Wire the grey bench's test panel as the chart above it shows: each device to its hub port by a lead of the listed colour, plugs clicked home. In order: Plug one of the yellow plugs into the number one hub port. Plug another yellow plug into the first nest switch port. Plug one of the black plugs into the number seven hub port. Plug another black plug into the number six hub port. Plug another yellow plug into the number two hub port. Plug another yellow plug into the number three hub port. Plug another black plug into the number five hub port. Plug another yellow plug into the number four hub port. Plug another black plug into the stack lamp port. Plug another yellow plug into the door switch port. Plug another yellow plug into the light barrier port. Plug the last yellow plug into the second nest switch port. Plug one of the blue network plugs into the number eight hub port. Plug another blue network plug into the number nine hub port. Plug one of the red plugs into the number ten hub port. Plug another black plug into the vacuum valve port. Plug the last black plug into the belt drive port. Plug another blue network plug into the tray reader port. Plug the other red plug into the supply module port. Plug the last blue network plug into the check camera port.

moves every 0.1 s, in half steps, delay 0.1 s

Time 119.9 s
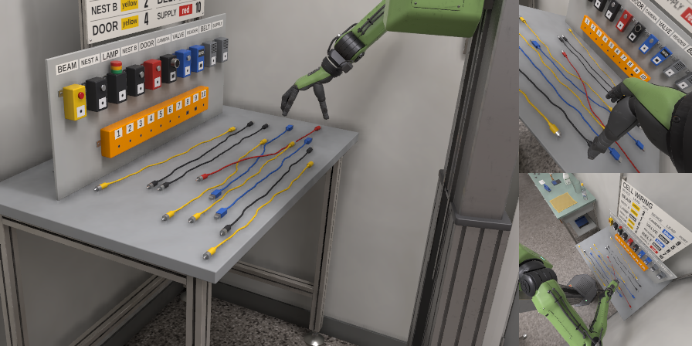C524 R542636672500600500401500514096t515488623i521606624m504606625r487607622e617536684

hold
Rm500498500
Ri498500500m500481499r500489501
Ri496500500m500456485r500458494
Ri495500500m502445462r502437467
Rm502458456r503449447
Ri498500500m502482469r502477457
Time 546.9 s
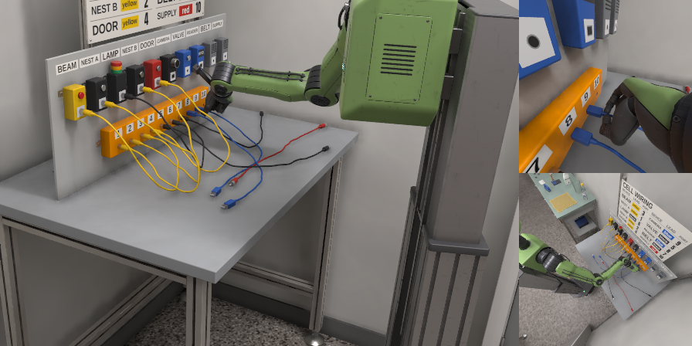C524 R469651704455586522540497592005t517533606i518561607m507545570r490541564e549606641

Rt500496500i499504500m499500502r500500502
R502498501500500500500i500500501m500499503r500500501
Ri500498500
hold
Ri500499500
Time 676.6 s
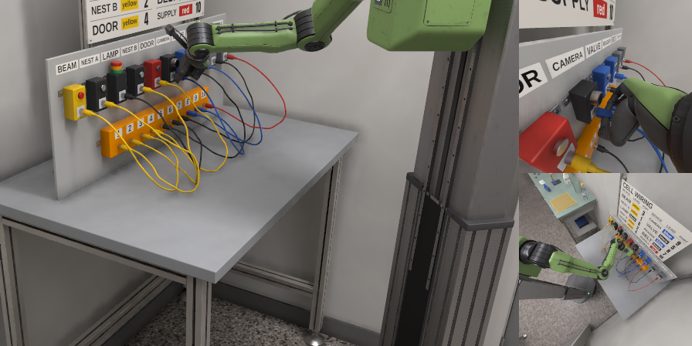C524 R452618676453585524536494593004t517533606i518560608m507545563r490543555e539572647

R497500503t501511495i502489495
Rt500501500i500499500
Rt500499500i500501500
Rt500497501i499503500
Rt500496500i499503499
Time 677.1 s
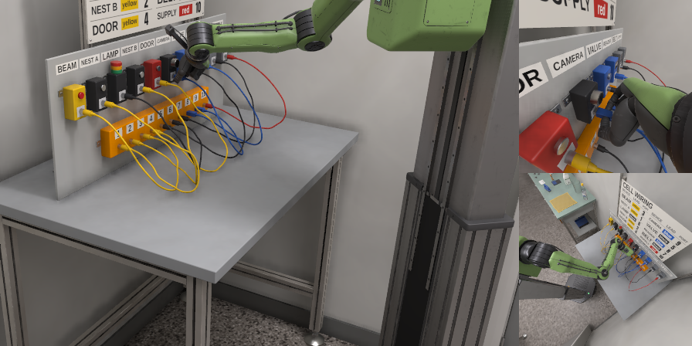C524 R452618676452585523536494593006t517532607i518561608m507545563r490543555e539572647

Ri500502500
Rt501499500i500502500m500499502r500499502
Rm500498506r500499505
R505498498500504500500m500498507r500499506
R515500493501508498500t500500499m500499507r500499505
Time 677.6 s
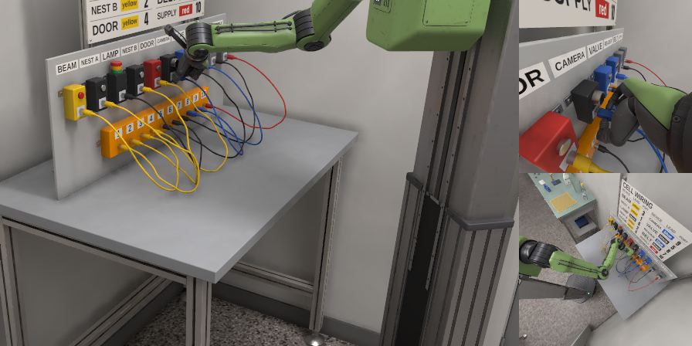C524 R452618676453585524536494593010t518529607i518564608m507543568r490542560e538572647

R524500487499510497500m500500506r500499505
R528500487501512498500r500499504
R523498489501510498500r500499503
R512500496501506498500
R503500499
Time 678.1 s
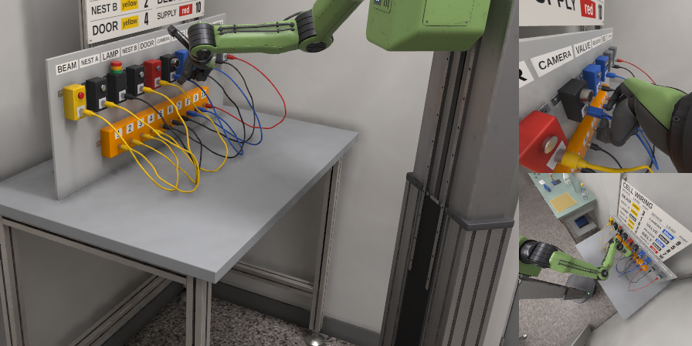C524 R457618674456586527544494590010t518529606i518564608m507543574r490540565e540573647

Rr500500501
Rt500505500i500495500
hold
Ri501495500
Ri501495500
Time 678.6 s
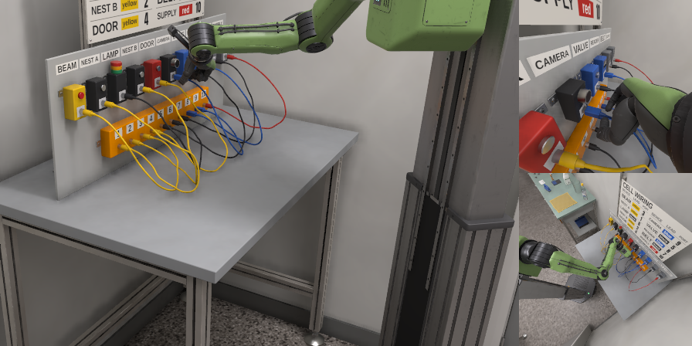C524 R457618674456586528544493590004t518533606i518560608m507543574r490540566e540573647

Rt500501500i501495500
Rt500501500i500495500
Rt500503501i500495500
Rt500503500i500496499
Rt500504500i501495499
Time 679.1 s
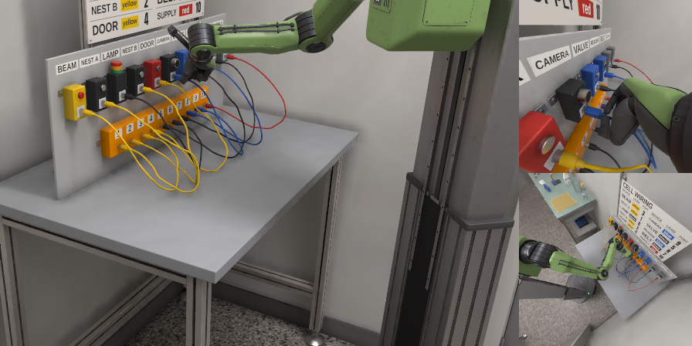C524 R457618674456586528544493590000t518536607i519554608m507543574r490540566e540573647

Rt501502498i501496498
R497500501t500504497i501495497m500500499r500500498
R492500504t501505497i501494497m500500498r500500497
R488500504497500501500m500500497
R483500506t501506497i501493496r500501498
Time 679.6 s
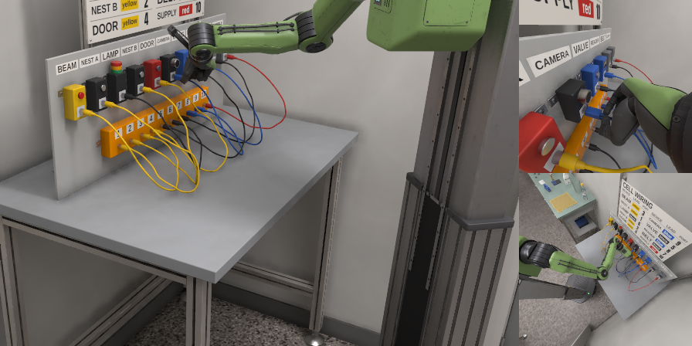C524 R457618674456586527544494589000t516536606i519553609m507543571r490540564e539573647

R482500508t502507497m500500498r500501498
R481500510i502492495m500500498
R479500509498498499500t503509496i502491495r500500498
R478500509
R476500508498498499500t502510495i501490494m500500499
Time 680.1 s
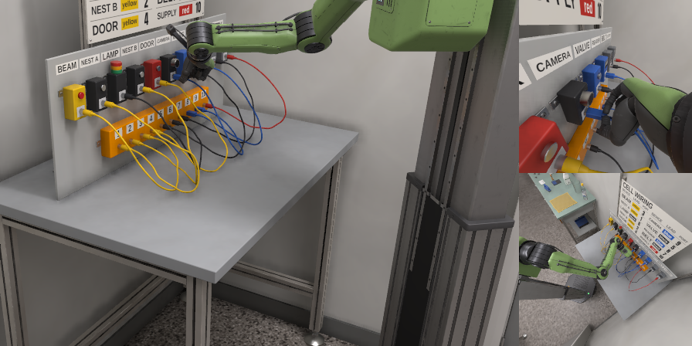C524 R455618676457586527544495589000t517536606i521553609m507543569r490541561e537573646

hold
R485502505t502511494i501489493m500501498r500500499
R494502498
R500502496500500500500t503511495i502490494m500500499
Rt502505498i500497497m499499503r500500502
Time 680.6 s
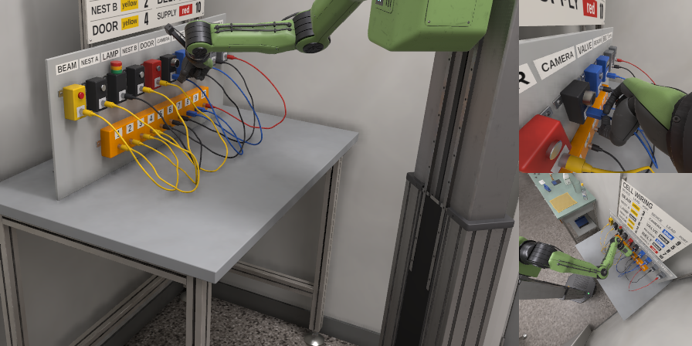C524 R455618675457586527544494589000t517536606i520553609m507544567r490541560e538573646

R498500499t501497500i498507499m499500505r500499505
Rt501494500i498511499m500500506r500499506
R500500500t500492501i498511500
Ri499506500m500500502
Rt500498500m500500501
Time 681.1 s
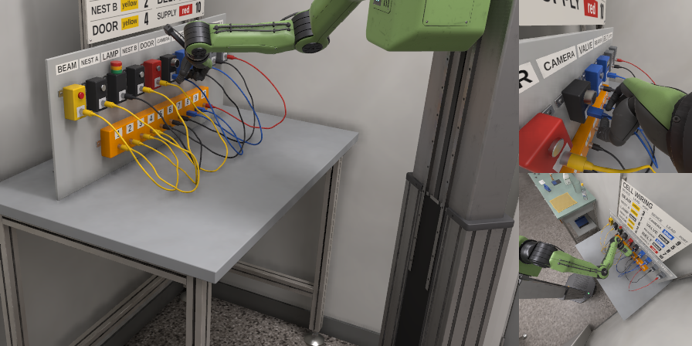C524 R455618675457586527544494590010t517529607i518565608m506544574r490540566e537573646

hold
hold
hold
R508490495503500499500
R519478490506500496500
R536470483509498493500
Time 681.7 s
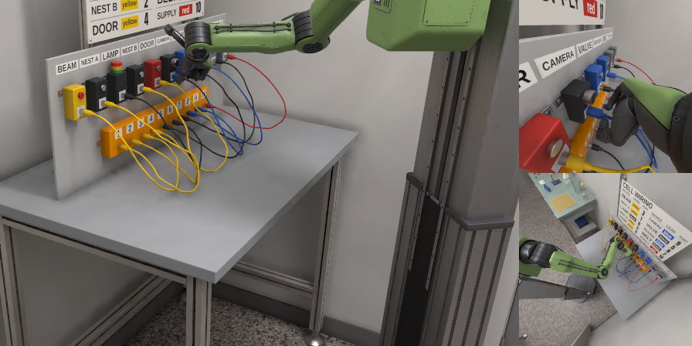C524 R457616674458586528544492589010t518529606i518565607m506544574r490540566e539572647

R553472477512496492500
R579492472512492485500
R600516471512488479500t499495500i499504500
R608534472509486476500t498488500i498512500
R605538475505486476500t498489501
